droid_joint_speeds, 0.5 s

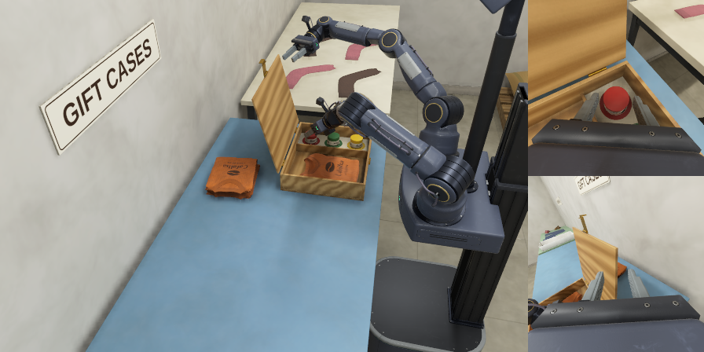R joints 38 49 26 34 34 83 -80, 661 -377 353, 51 81 -30, 82 -56 -12, 43. L joints -28 75 27 75 -105 35 -99, 541 -267 81, 58 -41 -70, -57 -82 0, 62. Torso joints 510. Base. Camera 276 1348 1113, 23 -76 -61, -97 -26 -5

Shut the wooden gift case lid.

[0.00, 0.00, 0.00, 0.00, 0.00, 0.00, 0.00, 0.60, -0.01, -0.18, 0.03, 0.17, 0.09, 0.09, 0.06, 0.43, 0.000, 0.000, 0.000, 0.000]
